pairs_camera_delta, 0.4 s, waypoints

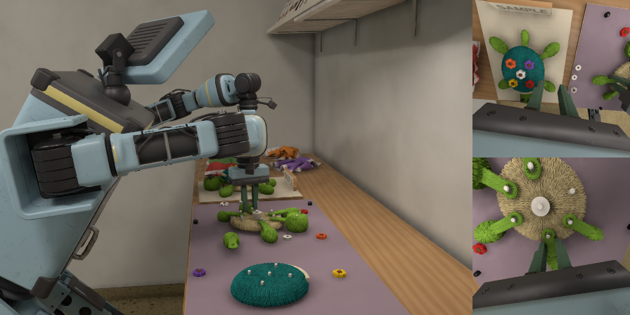R 41 145 1288, 5 98 19, -96 9 -25, 18. L 45 -45 1503, 3 98 18, -5 19 -98, 28. Base. Camera 440, -3 -98 -19

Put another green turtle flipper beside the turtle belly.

R: position x=+0 y=+1 z=+0 rotation rx=+0.1 ry=+0.0 rz=+0.1 grip=+12 | L: position x=+0 y=-1 z=+0
